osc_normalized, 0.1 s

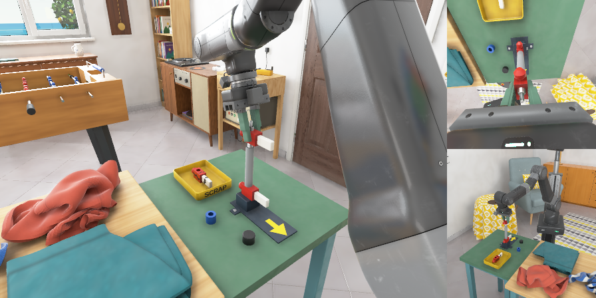R 479 -359 225, -29 10 -95, -33 -94 0, 23. Base. Camera 183 185 493, 52 -73 -44, -82 -58 -1

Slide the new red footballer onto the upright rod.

[0.000, 0.000, -0.021, 0.000, 0.000, 0.000, 0.98, 0.000, 0.000, 0.000]
